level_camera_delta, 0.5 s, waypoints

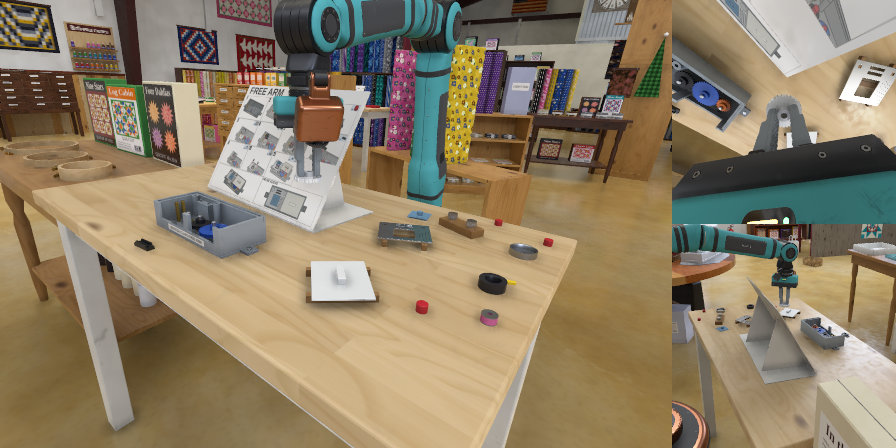R -44 142 633, 1 100 0, 96 -1 27, 17. Base. Camera 277, 1 36 93, 100 -4 0

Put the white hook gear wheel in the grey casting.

R282554534500500501483 B500500500
